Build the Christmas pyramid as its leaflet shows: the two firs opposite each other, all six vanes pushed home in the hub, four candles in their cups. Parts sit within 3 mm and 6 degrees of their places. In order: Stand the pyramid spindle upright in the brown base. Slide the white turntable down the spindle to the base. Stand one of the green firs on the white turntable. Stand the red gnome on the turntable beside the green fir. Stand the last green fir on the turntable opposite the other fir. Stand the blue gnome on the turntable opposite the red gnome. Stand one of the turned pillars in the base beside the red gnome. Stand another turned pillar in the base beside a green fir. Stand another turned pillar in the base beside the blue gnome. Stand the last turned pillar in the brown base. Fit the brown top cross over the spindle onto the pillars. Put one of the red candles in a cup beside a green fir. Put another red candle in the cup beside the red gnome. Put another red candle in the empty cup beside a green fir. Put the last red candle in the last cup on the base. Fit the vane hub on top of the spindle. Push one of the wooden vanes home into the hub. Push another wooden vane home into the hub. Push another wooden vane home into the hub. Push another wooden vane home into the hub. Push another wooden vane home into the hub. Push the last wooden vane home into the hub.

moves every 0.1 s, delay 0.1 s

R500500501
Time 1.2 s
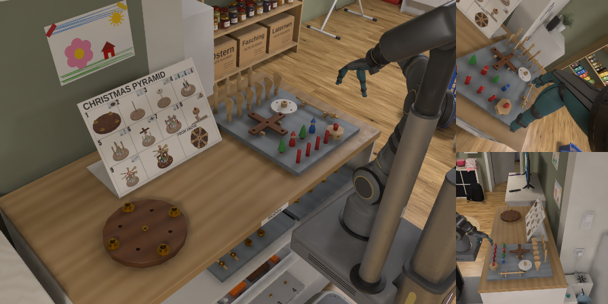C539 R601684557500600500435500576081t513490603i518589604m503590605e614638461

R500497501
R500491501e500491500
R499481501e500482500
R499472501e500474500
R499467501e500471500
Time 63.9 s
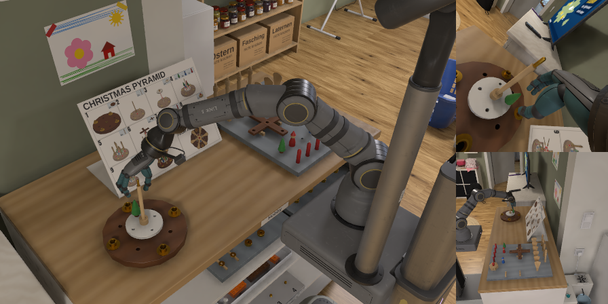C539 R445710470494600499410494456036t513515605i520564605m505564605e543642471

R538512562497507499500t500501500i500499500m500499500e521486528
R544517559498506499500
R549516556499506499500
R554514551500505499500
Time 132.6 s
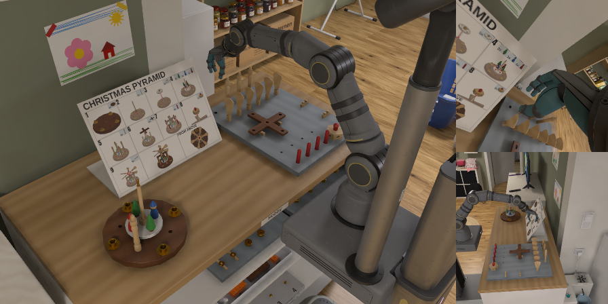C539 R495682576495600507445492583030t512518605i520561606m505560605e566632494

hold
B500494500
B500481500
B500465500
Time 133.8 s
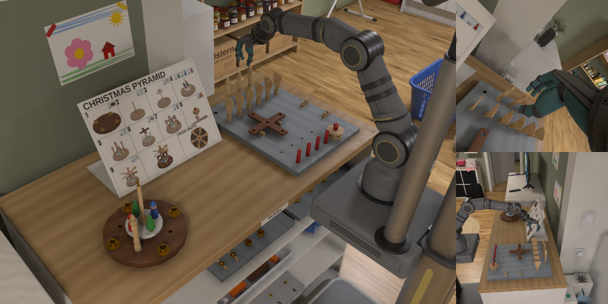C539 R518683597495600507445492583030t512518605i520561606m505560605e589632515

hold
hold
hold
hold
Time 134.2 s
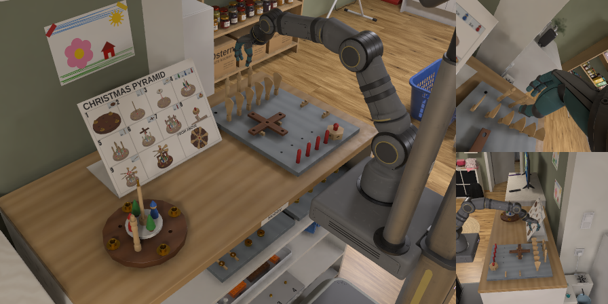C539 R518682597496600507445492583030t512518605i520561606m505560605e588632515

R495506507
R488513515
R479523526
R473532533501500501500
R472538534
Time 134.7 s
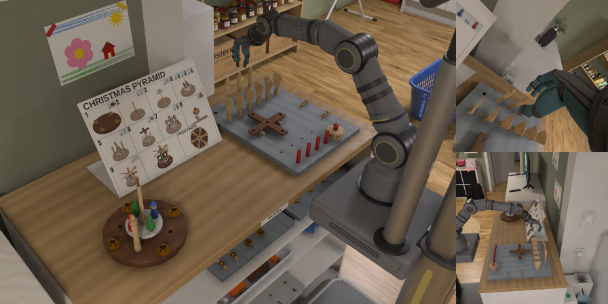C539 R515685600496600507444492583030t512518605i520561606m505560605e585636518

R475541530
R482537521
R489531513500500500500
R495520507
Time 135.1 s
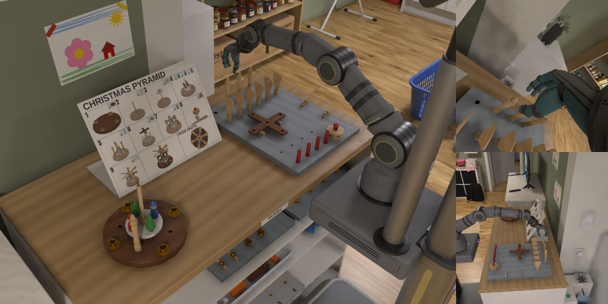C539 R507697610495600507444491583030t512518605i520561606m505560605e578650527

hold
hold
hold
hold
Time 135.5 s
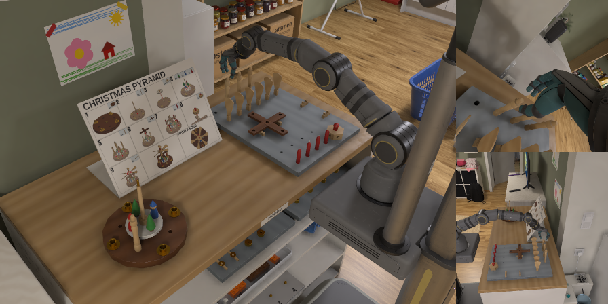C539 R505702611496600507444492583030t512518605i520561606m505560605e576655529

R499509499
R499518499
R499525498
R499525499
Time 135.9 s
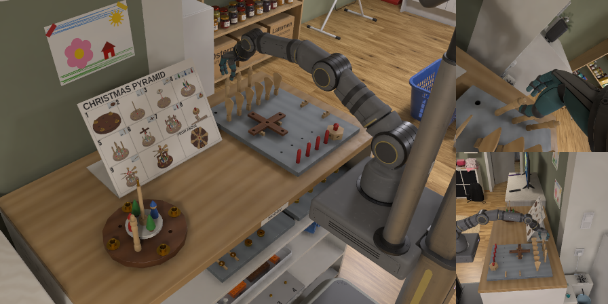C539 R505705611495600507444491583030t512518605i520561606m505560605e576655529

R500517499
R500510500
hold
Rt500505500i500496500m501498501
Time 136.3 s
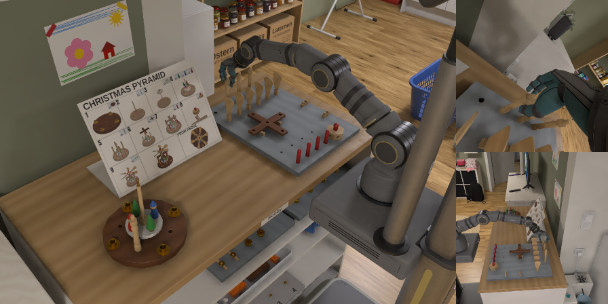C539 R505711611496600507444492583030t512518605i520561606m505560605e575656529

Rt500507500i500494500m501496501
Rt500507500m500495500
Rt500506500i500494500m500494500
Rt500505500i500494500m500494500
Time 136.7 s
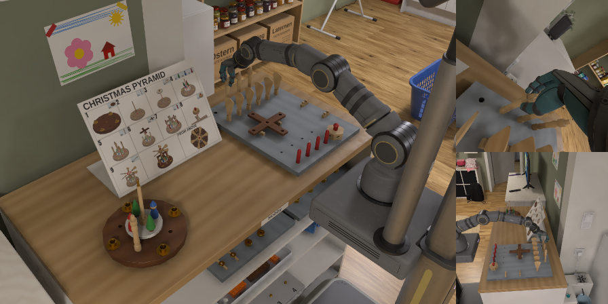C539 R505711611496600507444491583019t512524605i520556606m505556606e575656529

Rt500505500i500494500m500495500
Ri500494500m500494500
Rt501503499i499498499m500498499
Rt501508497i499497498m500497498
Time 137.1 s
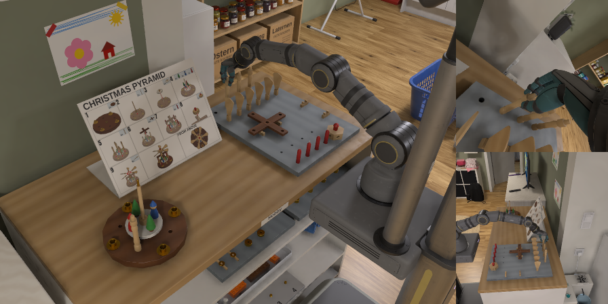C539 R505711611495600507444491583012t512526605i521551606m505551606e575656529

Rt502513496i499496498m500496497
R500498500t501513496i499495498
R500488500i499494498m500495498
R501478500
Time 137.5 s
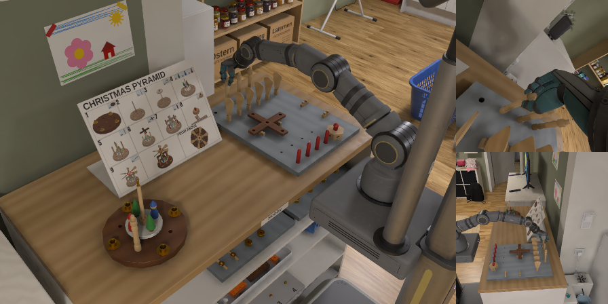C539 R505711611496600507444492583011t513528605i520551605m506551605e575656529

R501478500
hold
hold
hold
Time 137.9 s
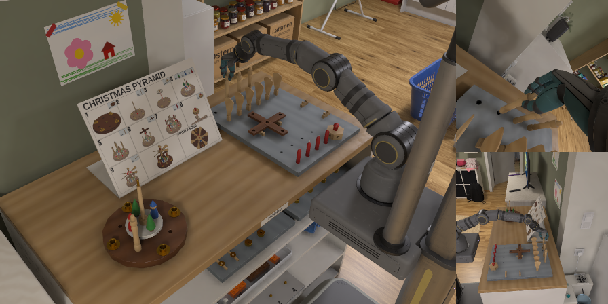C539 R505705611495600507444491583011t512528605i520551605m506551605e576655529

hold
hold
R500488499
R500475497
R499458491
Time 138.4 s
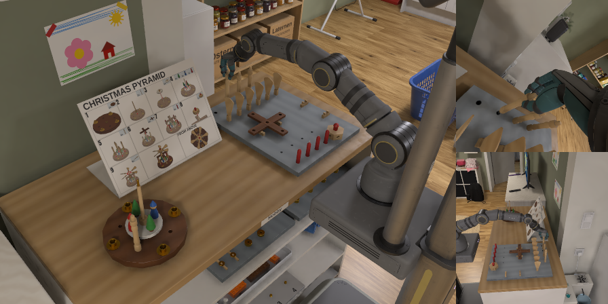C539 R505704611495600507444491583011t512528605i520551605m506551605e576655529

R497446483501499500500
R495441470
R492442458
R490451446501499500500
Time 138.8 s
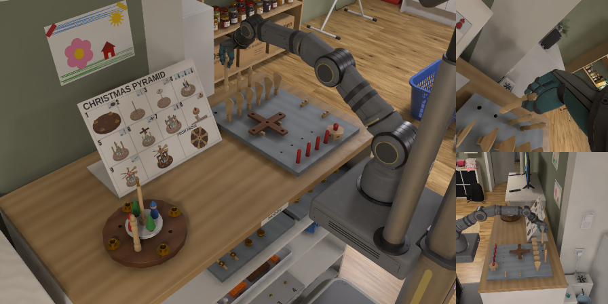C539 R503688605495600508444490582011t512528605i520551605m506551605e577650526

R488461437501498500500
R486472431
R485481428500497499500
R483489426500497499500
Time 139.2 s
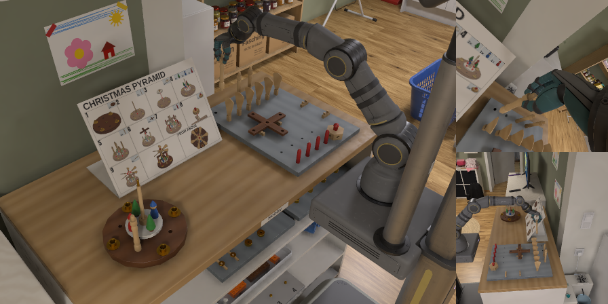C539 R499676586495599509443489581011t512528605i520551605m506551605e579637514

R482496425500496499500
R481501425500496498500
R480505426500496498500
R479509427500495497500
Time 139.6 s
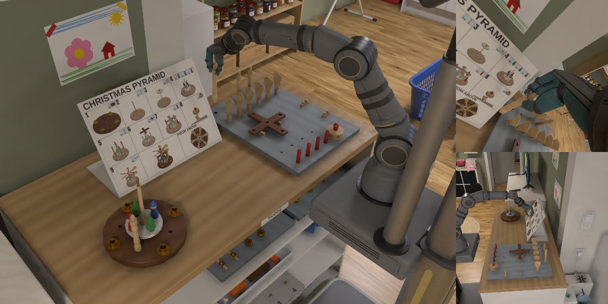C539 R493675563496599510439490579011t512528605i520551605m506551605e582630502

R478513428500494497500
R477516428499493497500
R477517429499493497500
R477518429499493497500
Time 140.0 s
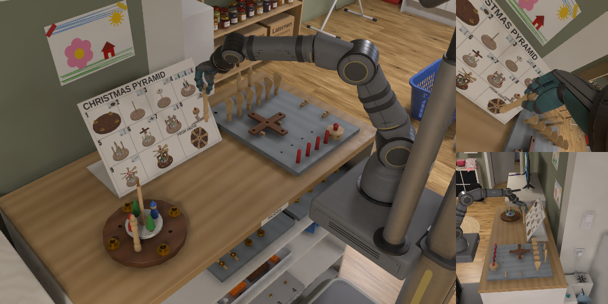C539 R486679540498600510434492575011t512528605i520551605m506551605e581629494

R478519429499493498500t503512497
R479518428499493498500
R480517428498493499500
R481514427498494500500
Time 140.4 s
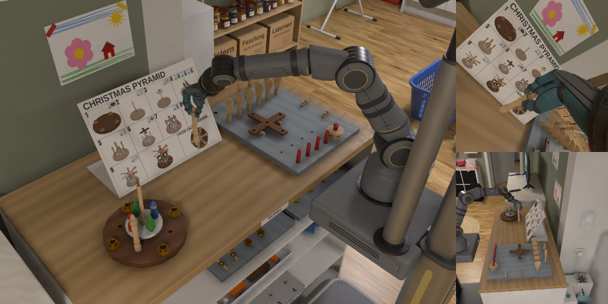C539 R479685518500600509429494570011t513528605i520551605m506551605e578630488

R482513427499495500500
R484511426499495501500
R485510426499496501500
R486510426499496502500
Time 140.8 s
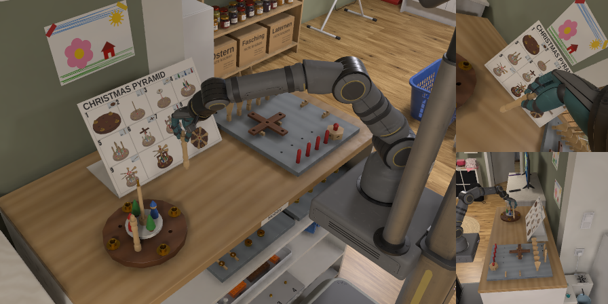C539 R473689495499600508425495566011t513528605i520551605m506551605e574634481

R486511426498496502500
R487513426t501511496m499495498
R488516428498497502500
R490522436499497503500
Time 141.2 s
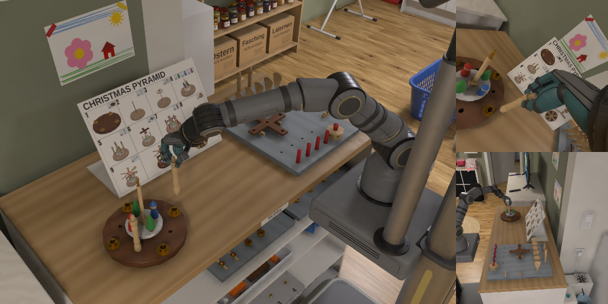C539 R469692472498600506423494563011t513528605i520551605m506551605e569639473

R492527448499497503500
R495529466499497503500
R498527482
R500519494499499501500
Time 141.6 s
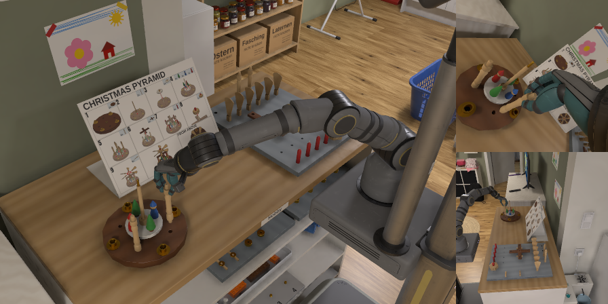C539 R466700456495600505421493561010t513528605i520551605m505551605e565647466

hold
hold
hold
hold
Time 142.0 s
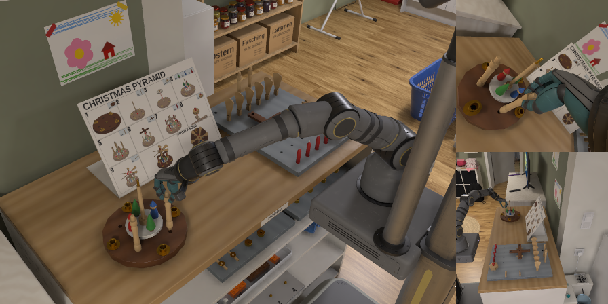C539 R466704455494600505421492560010t513528605i520551605m505551605e565648465

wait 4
R501499502
hold
Rt500511496
hold
hold
R500500501
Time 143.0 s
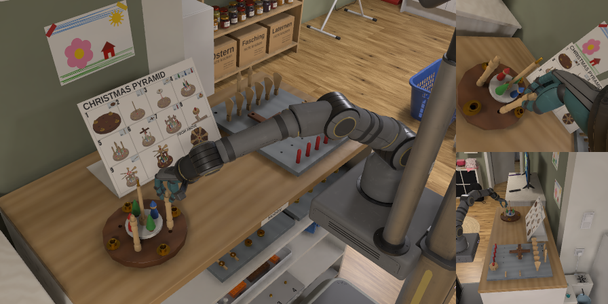C539 R466704455494600505421493560010t512528604i520551605m505551605e565647465

R499502501
R499505501
R499506501
R500507501500500499500
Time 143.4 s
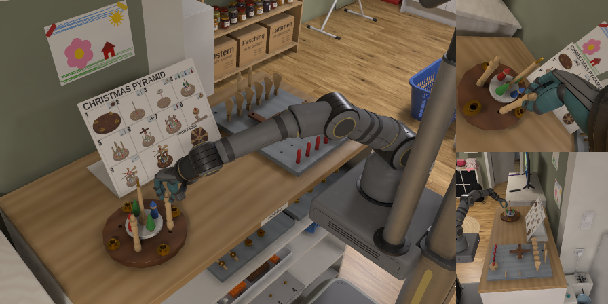C539 R466705455494600505421493560010t512528604i520551605m505551605e565648465

R500507501
R501507501
R501507501
R501507501
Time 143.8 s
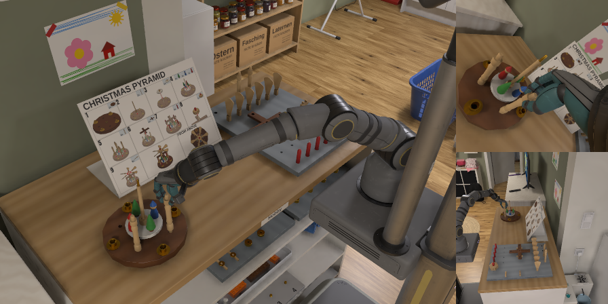C539 R466707455495600505421493560010t512528604i520551605m505551605e564649465

R501507502
R500506502
hold
R500501501
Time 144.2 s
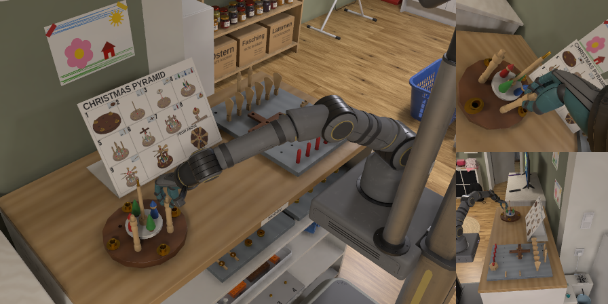C539 R466710455495600505421493560010t512528604i520551605m505551605e564649465

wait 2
Rt501506498i499497499m500498499
Rt500501500i500499500m500499500
Rt500499500i500501500m500501500
Rt500499500i500502500m500502500
Rt500498500i500503500m500503500
Rt500497500i500503500m500503500
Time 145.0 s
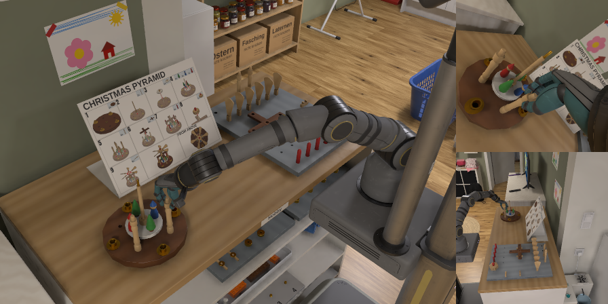C539 R466710455495600505421493560014t512526605i520552605m505553605e564650464

Rt500492500i500508500m500507500
Rt501493500i500506500
hold
hold
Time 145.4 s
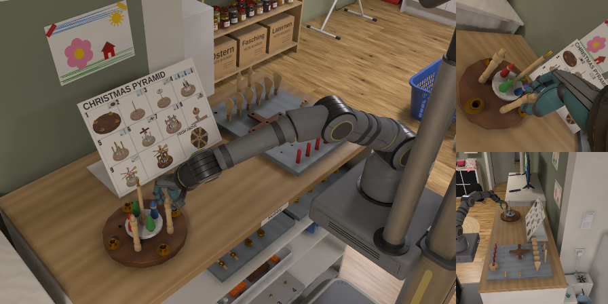C539 R466710455495600505421493560026t512520605i520559605m505559605e564650464

hold
hold
R501493501
R501482501
R502469508
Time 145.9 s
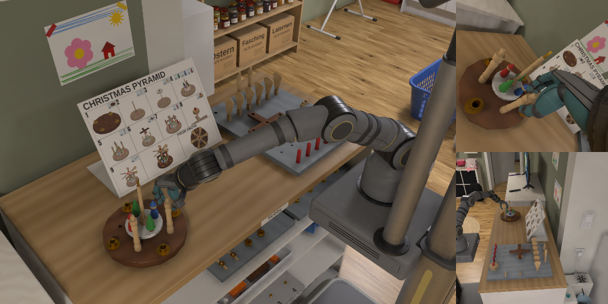C539 R466710455495600505421493560029t513518604i520560605m505560605e564649464

R503458520500501499500
R506459537499502499500
R509466554499503498500
R512478567499503498500
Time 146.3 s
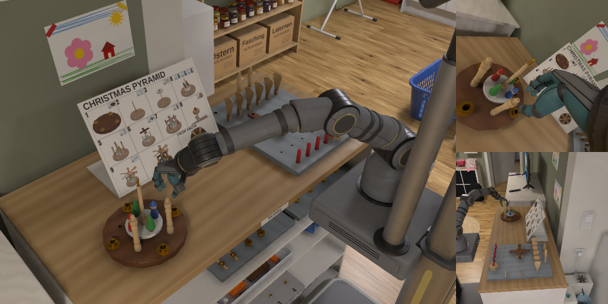C539 R466699460495600505421494561029t513518604i520560605m505560605e566645467

R514487574499504498500
R515493577500504498500
R516496578500504498500
R516498579500503498500
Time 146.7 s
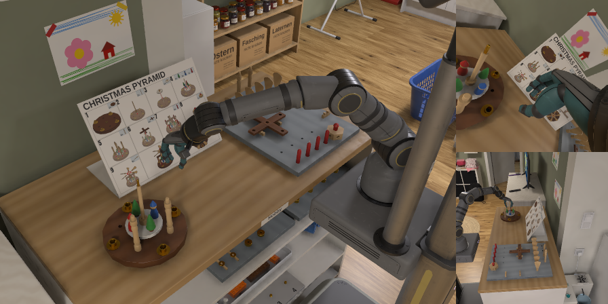C539 R470694481497600504423496564029t513518604i520560605m505560605e570637476

R517499579500503498500
R517500578500504498500
R518500578500504498500
R519499577500504499500
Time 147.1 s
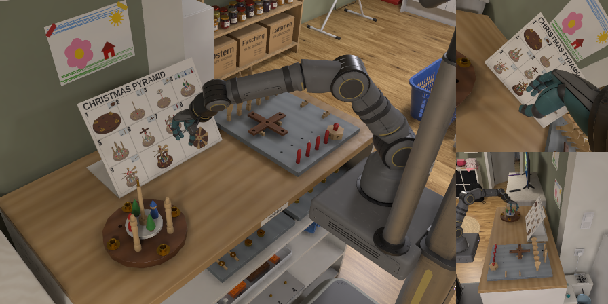C539 R475694505500600504425497566029t513518604i520560605m505560605e574633484

R521499577500504499500
R523498577501504499500
R524497577501505499500
R525498576501505499500
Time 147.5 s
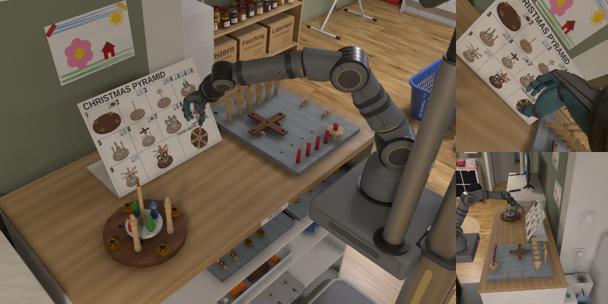C539 R481693528501600504428498570029t513518604i520560605m505560605e576632492

R527497576501505500500
R528498575501504501500
R530497574502504501500
R531498574502504502500
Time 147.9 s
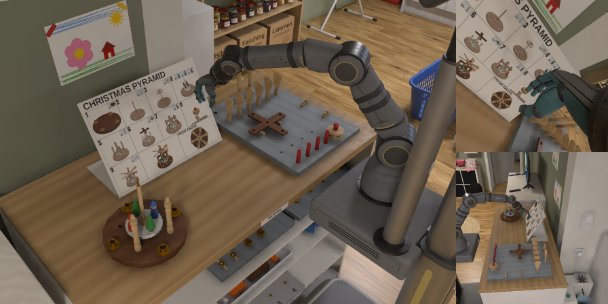C539 R489693551502600504432498573029t513518604i520560605m505560605e578632500

R532498573502504502500
R533499573502504502500
R534500573502504502500
R534501572502504503500
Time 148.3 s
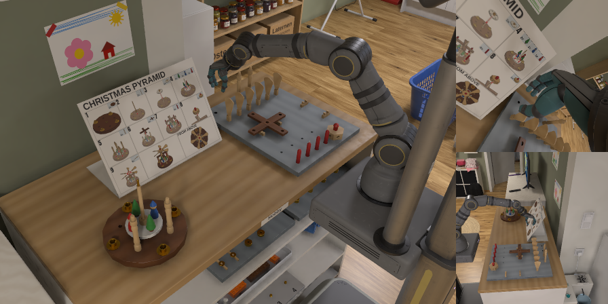C539 R498692574500600506435496576029t513518604i520560605m505560605e580633508

R535501572503504503500
R535502572503503503500
R536503572503503503500
R536506571502503504500
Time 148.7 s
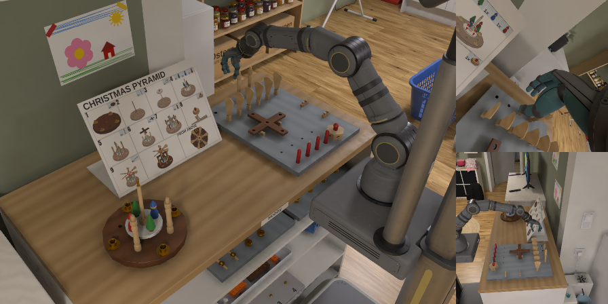C539 R508693596498600509438492578029t513518604i520560605m505560605e583638518

R536508571503504505500
R534511567503504505500
R532515562503504505500
R526518550503503504500
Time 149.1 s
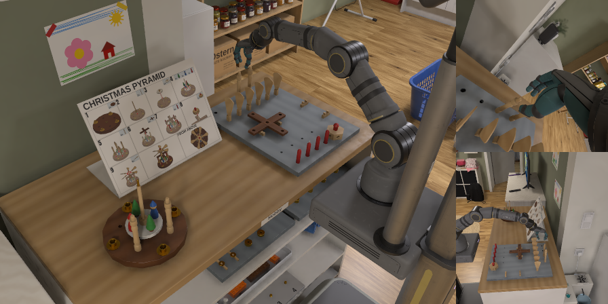C539 R519695618494599511441488580029t513518604i520560605m505560605e586646530

R519520536503503504500
R512517521
R506511510
hold
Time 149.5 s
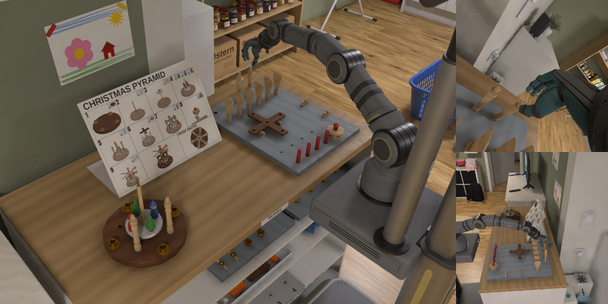C539 R526701631491599514444483581029t513518604i520560605m505560605e587656538

hold
hold
hold
hold
